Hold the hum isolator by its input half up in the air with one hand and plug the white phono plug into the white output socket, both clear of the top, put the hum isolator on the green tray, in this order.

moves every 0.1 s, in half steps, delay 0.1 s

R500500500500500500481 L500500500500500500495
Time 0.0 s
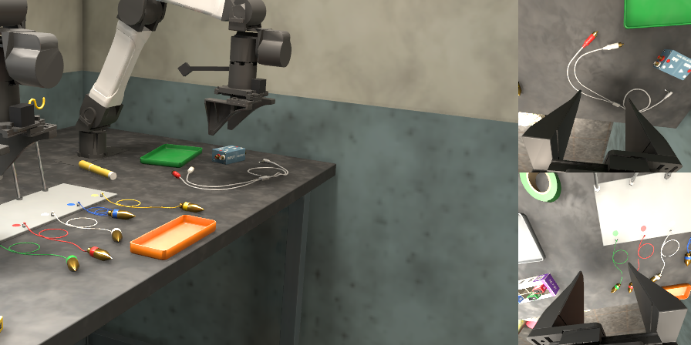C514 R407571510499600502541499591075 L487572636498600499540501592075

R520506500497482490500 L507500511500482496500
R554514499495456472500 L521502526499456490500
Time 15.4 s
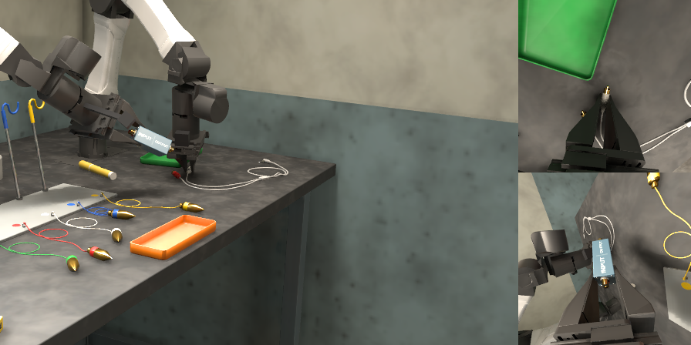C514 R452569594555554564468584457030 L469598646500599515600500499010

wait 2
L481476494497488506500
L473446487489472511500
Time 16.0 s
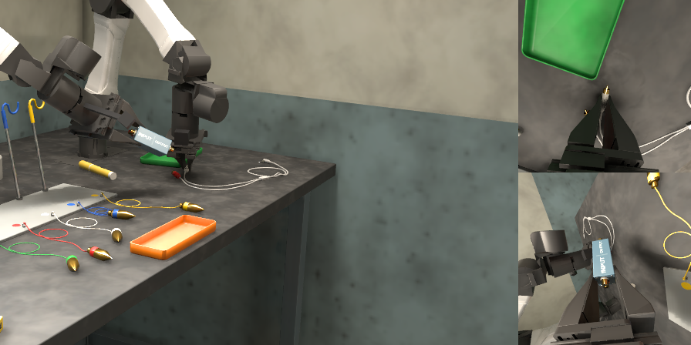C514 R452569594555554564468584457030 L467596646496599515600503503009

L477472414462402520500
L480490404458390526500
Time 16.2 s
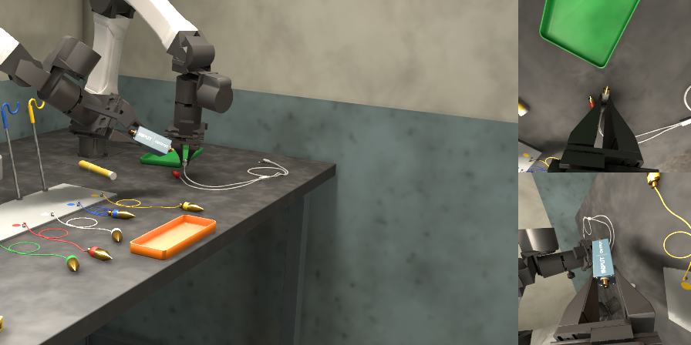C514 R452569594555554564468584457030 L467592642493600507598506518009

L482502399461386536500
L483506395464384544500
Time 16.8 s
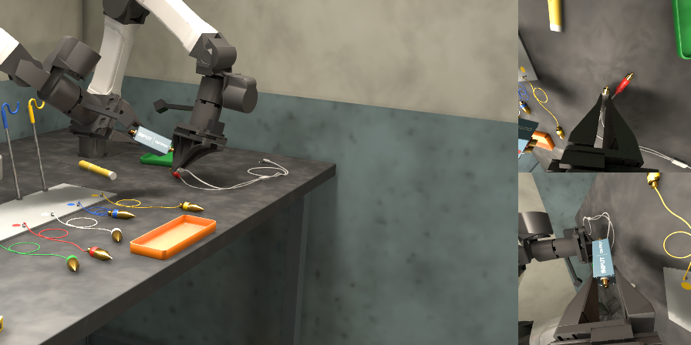C514 R452569594555554564468584457030 L464592624476593473557536574009

L536462396470394565500
L546458399471398571500
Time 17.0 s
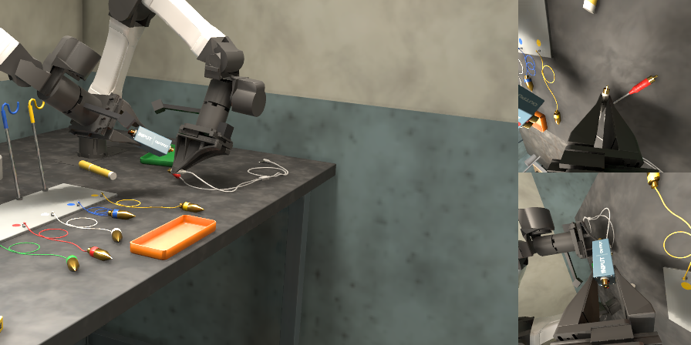C514 R452569594555554564468584457030 L466591618473588462533546582009

L555454408473402575500
L564450415474408577500
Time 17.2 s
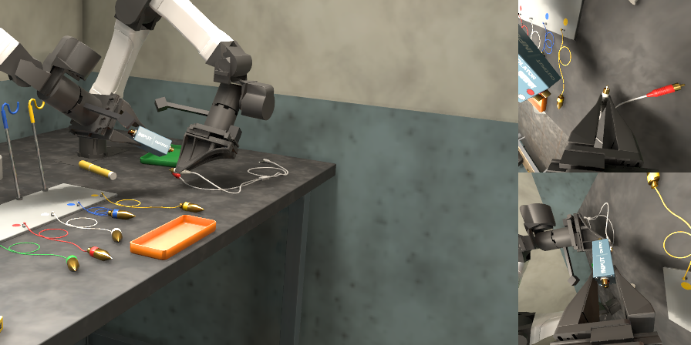C514 R452569594555554564468584457030 L468589612471582450507554584009

L565448427475416575500
L560448440477426569500
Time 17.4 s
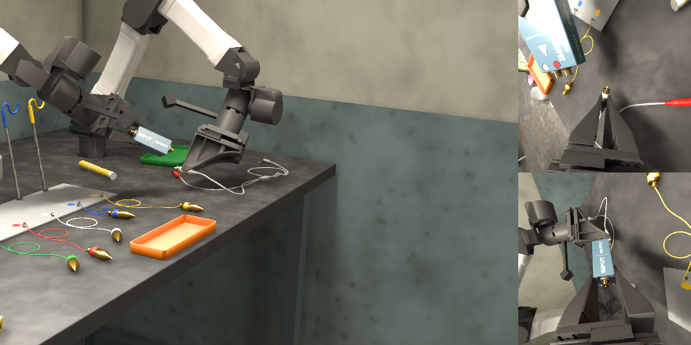C514 R452569594555554564468584457030 L472587607469574440481557580009

L544460455482442560500
L525470467487456550500
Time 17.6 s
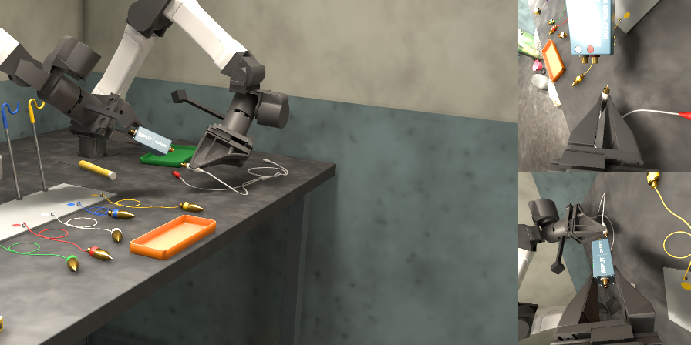C514 R452569594555554564468584457030 L476584604469567432460556573009

L501472474491476529500
L484468478493490511500
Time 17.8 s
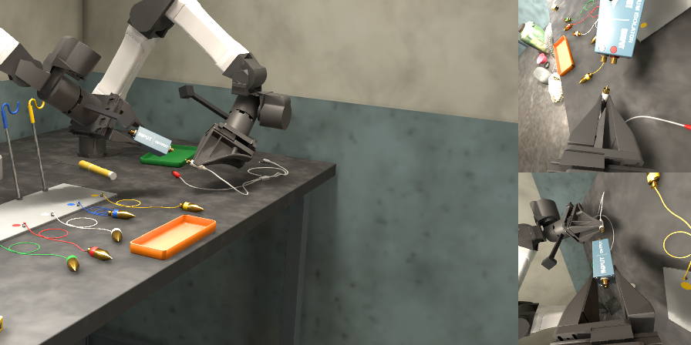C514 R452569594555554564468584457030 L477582602470562428448553567009

L472472483494498503500
L473470489
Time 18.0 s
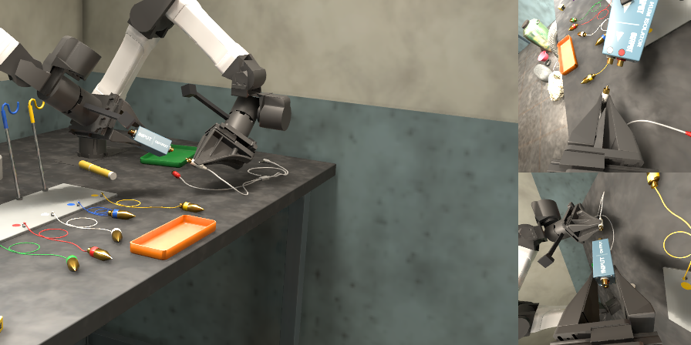C514 R452569594555554564468584457030 L477581601469560427444551566009

L481468488493502495500
hold
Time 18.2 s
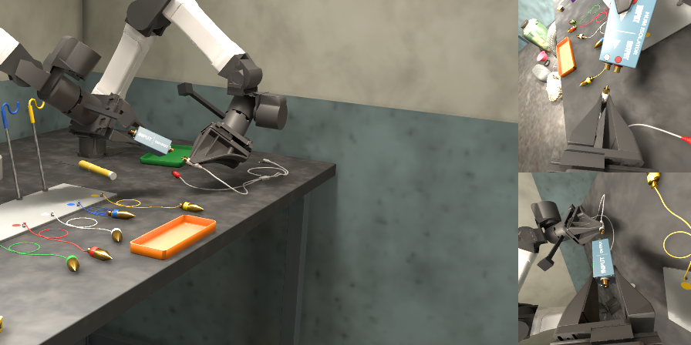C514 R452569594555554564468584457030 L475580600469560427445551566009

hold
L493486495
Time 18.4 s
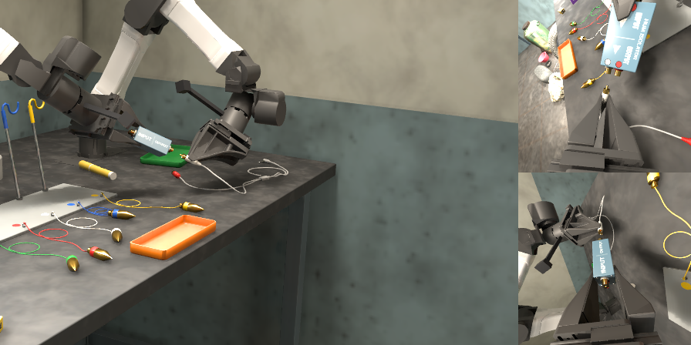C514 R452569594555554564468584457030 L474579600469560426446552566009

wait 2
L491482491
L487476489
L482472486496502498500
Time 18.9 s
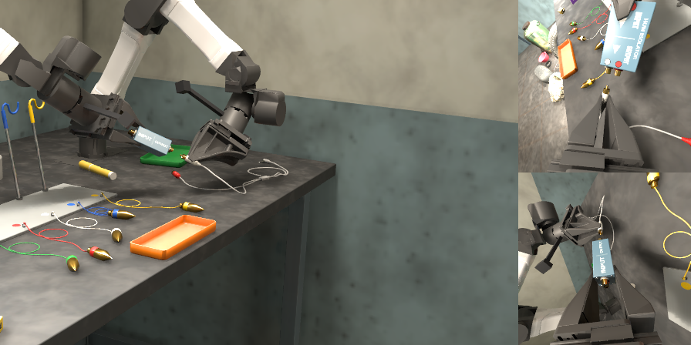C514 R452569594555554564468584457030 L474579600469560426446552566009

L480470486
L483472488
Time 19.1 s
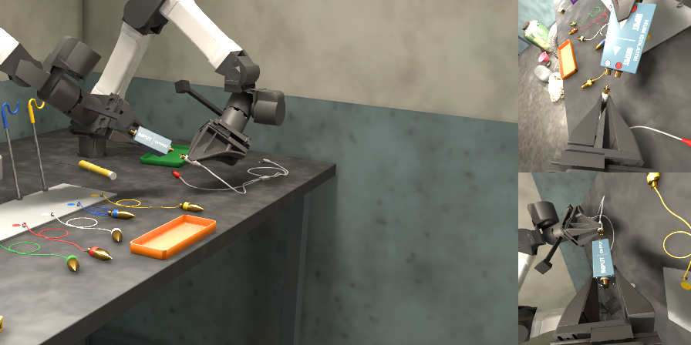C514 R452569594555554564468584457030 L474579600469560427445552566009

L485476489496502498500
hold
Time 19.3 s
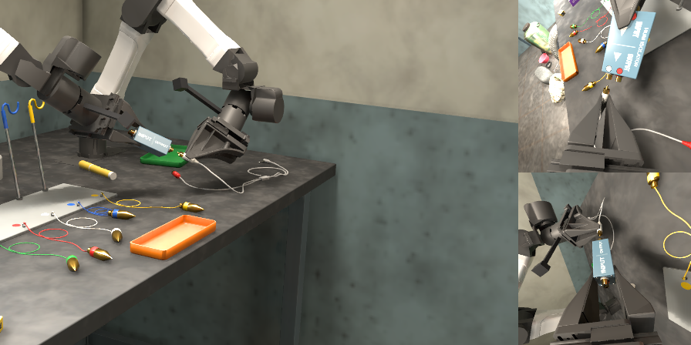C514 R452569594555554564468584457030 L473578599469560427446553566009

L491484495
hold
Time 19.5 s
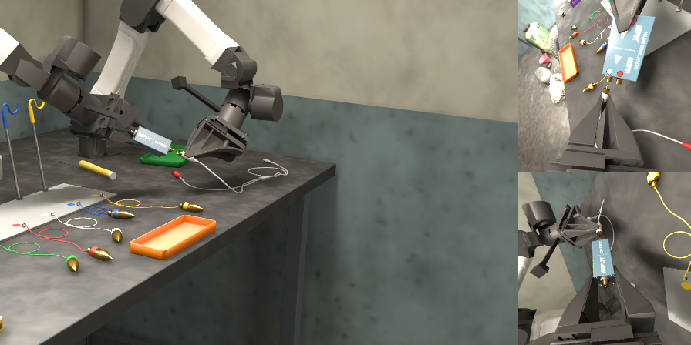C514 R452569594555554564468584457030 L473577598469560427447553566009

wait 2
L489484495
L487484495
L485484493
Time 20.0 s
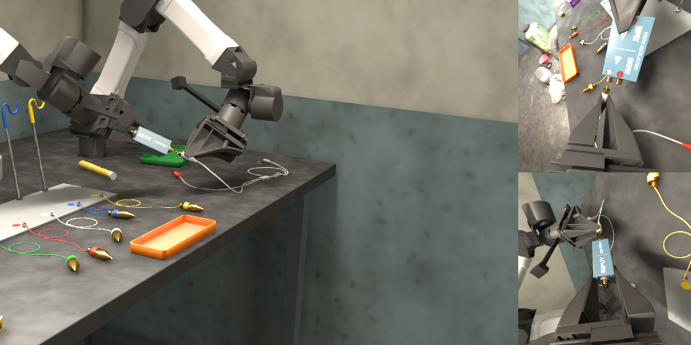C514 R452569594555554564468584457030 L472577598469560427447553566009

L485482493496502500500
L485482493
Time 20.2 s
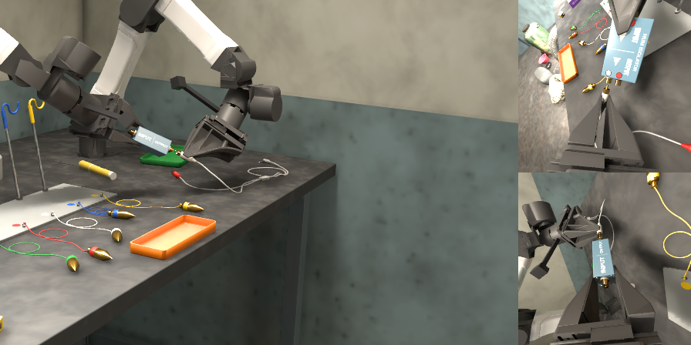C514 R452569594555554564468584457030 L472577598469560427446553566009

L487482493
L485480491
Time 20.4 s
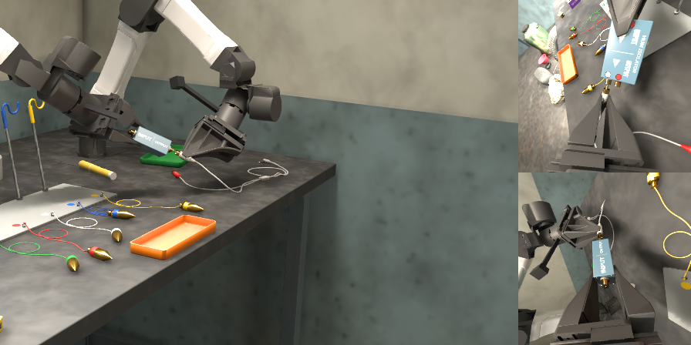C514 R452569594555554564468584457030 L471577598468560427447553566009

L481480492
L481478492496502500500
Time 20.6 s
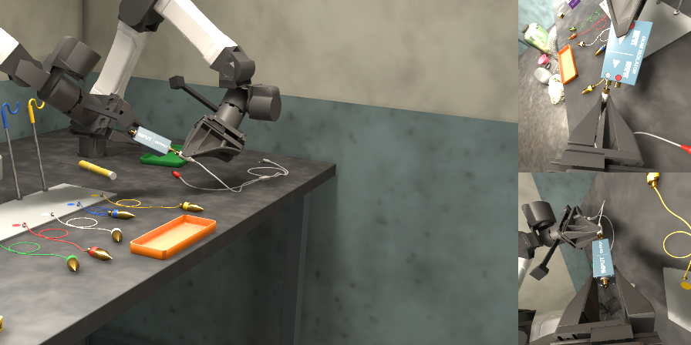C514 R452569594555554564468584457030 L471577598468560427447552566009

L483480492
L483480492
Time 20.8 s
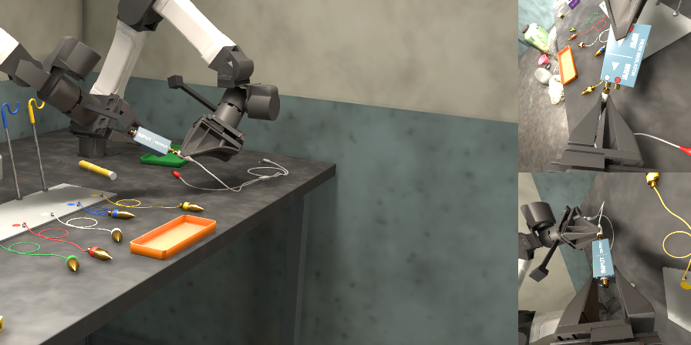C514 R452569594555554564468584457030 L471577598468560427447553566009

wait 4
R502486504501498494500 L464464486493504509500
R506490501501500494500 L444446480488508519500
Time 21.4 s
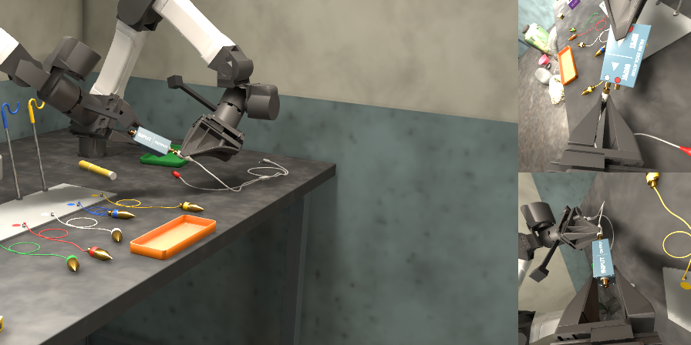C514 R452569594555554564468584457030 L470577598468560427447553566009

R512496499499502494500 L421424474481510530500
R518502494 L402402470476512543500
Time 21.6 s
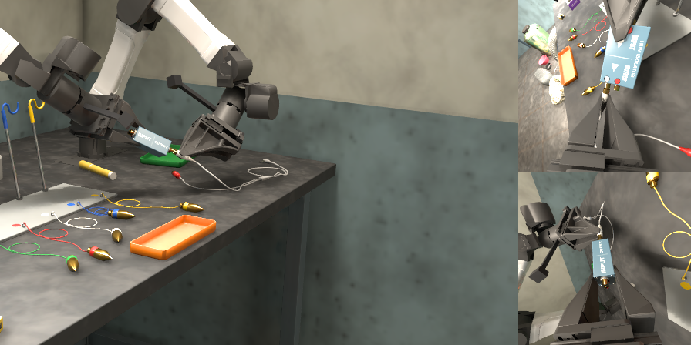C514 R452569594555554564467584457030 L470576598468560427447553567009

R521508494497504494500 L384378468469514555500
R523514492497506494500 L368356463465516568500
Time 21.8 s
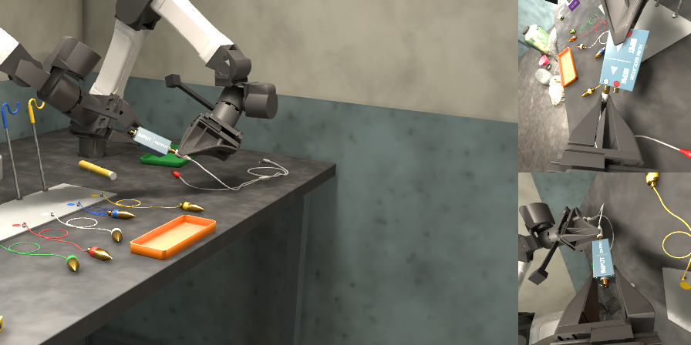C514 R452569594555554564467584457030 L468576598467560427447553567009

R527520489495508494500 L355336460460518578500
R531524487 L347320459457518589500
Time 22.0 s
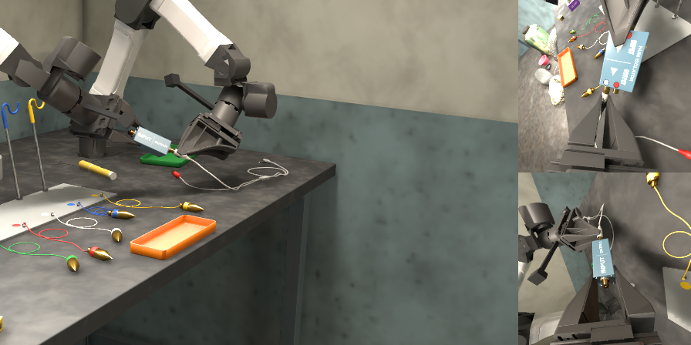C514 R453569594555554564467584457030 L468575598466560427447552567009

R531524487 L353320459457516589500
L361326462458514585500
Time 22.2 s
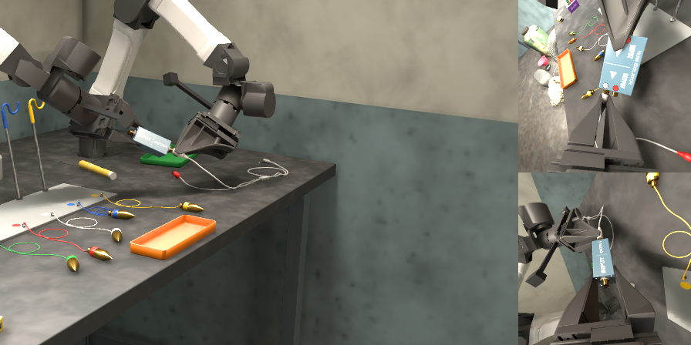C514 R453569594555554563467584457030 L466575597465559427447552568009

R525514491497506494500 L384356466465512570500
R518506496499504494500 L411388471471508551500
R512498499499502494500 L435420478479506534500
R506490503501498494500 L462448484486504520500
R499482508503496492500 L493478495494500503500
R493474513505494491500 L521502504503496488500
R493474513 L527506505503494486500
L522504504
R499478506 L508494501499498492500
R500480504503498492500 L493486495498502498500
L491484493496502500500
hold
L493484495
hold
L493484495496500500510
L492484497498500500506
